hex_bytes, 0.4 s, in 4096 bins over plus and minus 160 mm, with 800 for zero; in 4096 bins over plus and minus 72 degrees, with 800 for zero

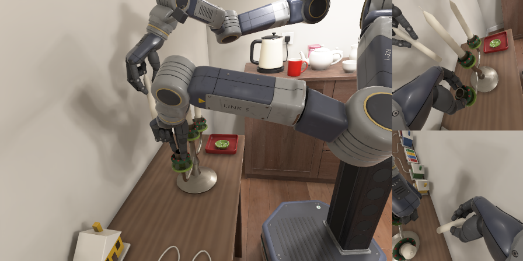R -152 184 611, 0 100 0, -89 0 -45, 11, tips 15 32 125, 24 58 125, 6 58 126, -10 41 61, -21 40 55. L -77 318 490, 0 100 -1, 38 -1 -92, 28, tips 17 -25 125, 24 -68 125, 6 -68 125, -10 -42 57, -22 -41 52. Base. Camera 1288, -5 48 88, 99 11 0

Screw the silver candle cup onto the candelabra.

7FD7FD7FF800800800FFF8008008008008008008008008008008008008008008008057FF805805809345B6B7EC7F480180080080080080080080281184B80B81C847800800800
